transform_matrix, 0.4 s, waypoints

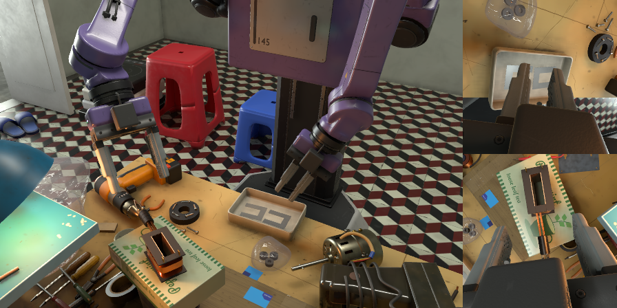R 635 -20 267, 27 51 -82, 88 -47 0, 69. L 379 133 136, 28 -41 -87, 8 -89 44, 23. Camera 1010 379 649, -72 -44 -54, -52 86 0
right matrix: 0.385 0.884 0.266 0.635 0.724 -0.468 0.507 -0.020 0.572 -0.003 -0.820 0.267; gripper: 0.069
left matrix: 0.957 0.078 0.279 0.379 0.191 -0.894 -0.406 0.133 0.217 0.442 -0.870 0.136; gripper: 0.023

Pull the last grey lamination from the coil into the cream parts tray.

done
